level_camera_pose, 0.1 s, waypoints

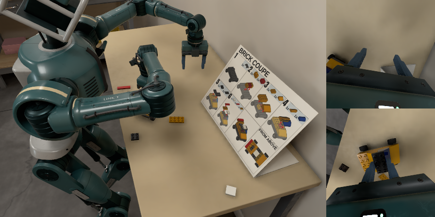R -61 718 842, 0 100 3, 46 -2 89, 32. L 133 689 1018, 1 100 1, 100 -1 2, 78. Base. Camera 1661, -1 69 73, 100 1 0
R485680460500600503546498589032 L533672504501600501600499502078 B500500500

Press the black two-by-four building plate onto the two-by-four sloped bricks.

R484680460500600502546499589046 L533672504500600501600500501078
